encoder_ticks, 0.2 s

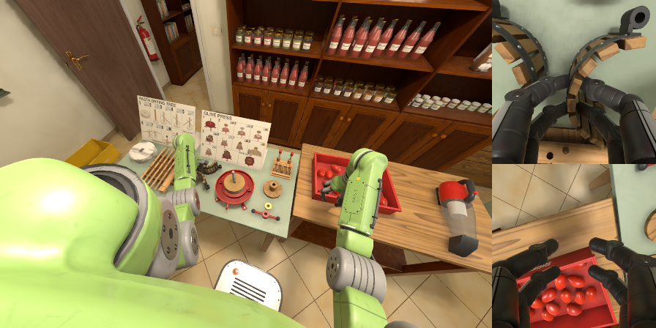R joints 0 -11 72 49 126 141 45, 516 -199 212, 1 0 -100, 17 99 0, 34, tips 18 -25 147, 18 25 147, -18 25 147, -18 -25 147. L joints 36 9 38 46 37 -112 10, 470 480 75, 0 0 -100, -99 -16 0, 3, tips 18 9 146, 18 -10 146, -18 -10 146, -18 9 146. Torso joints 824. Base. Head 22 54. Camera 102 29 861, 55 22 -81, 38 -93 0
2051,1922,2869,2602,3476,3649,2561,34,18,-25,147,18,25,147,-18,25,147,-18,-25,147,2458,2146,2476,2569,2464,775,2160,3,18,9,146,18,-10,146,-18,-10,146,-18,9,146,824,0,0,2048,2301,2657

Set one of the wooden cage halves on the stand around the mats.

2051,1922,2869,2602,3476,3648,2561,34,18,-25,147,18,26,147,-18,26,147,-18,-26,147,2458,2142,2481,2572,2466,770,2163,0,18,-23,124,18,33,112,-18,35,111,-18,-35,112,824,0,0,2048,2301,2657
